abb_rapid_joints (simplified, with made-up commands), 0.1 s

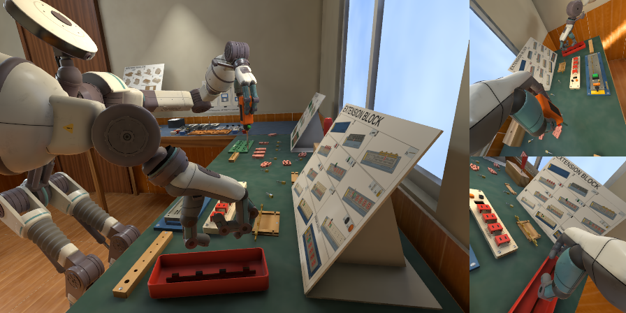R joints -33 122 58 100 96 -36 4, 814 -281 57, 2 1 -100, 82 57 2, 25, tips 24 27 136, 24 90 138, 9 54 90. L joints 110 64 -50 108 96 -80 -7, 703 288 242, -1 0 -100, -64 77 1, 36, tips 22 -29 153, 29 -85 155, 6 -86 154. Torso joints 280. Base. Camera 975 -629 329, -32 90 -28, 95 32 -6
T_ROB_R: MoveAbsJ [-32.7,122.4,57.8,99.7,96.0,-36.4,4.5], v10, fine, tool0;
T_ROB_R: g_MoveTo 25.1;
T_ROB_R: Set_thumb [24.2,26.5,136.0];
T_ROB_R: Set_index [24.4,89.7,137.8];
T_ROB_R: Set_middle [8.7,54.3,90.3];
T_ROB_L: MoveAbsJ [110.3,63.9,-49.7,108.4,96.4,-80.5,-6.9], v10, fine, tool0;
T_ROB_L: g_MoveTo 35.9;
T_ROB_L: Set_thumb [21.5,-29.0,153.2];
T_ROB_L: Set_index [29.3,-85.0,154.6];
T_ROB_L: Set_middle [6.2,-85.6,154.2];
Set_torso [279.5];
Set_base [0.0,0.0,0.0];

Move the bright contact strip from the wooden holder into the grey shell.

T_ROB_R: MoveAbsJ [-37.0,125.5,62.8,95.4,108.4,-38.7,-15.7], v200, fine, tool0;
T_ROB_R: g_MoveTo 31.4;
T_ROB_R: Set_thumb [24.2,22.3,135.4];
T_ROB_R: Set_index [24.0,93.8,137.8];
T_ROB_R: Set_middle [8.7,54.6,92.6];
T_ROB_L: MoveAbsJ [110.4,63.9,-49.6,108.4,96.4,-80.5,-6.9], v10, fine, tool0;
T_ROB_L: g_MoveTo 21.0;
T_ROB_L: Set_thumb [23.7,-59.9,144.2];
T_ROB_L: Set_index [29.2,-65.7,149.3];
T_ROB_L: Set_middle [6.7,-74.4,150.2];
Set_base [-0.2,0.1,0.0];
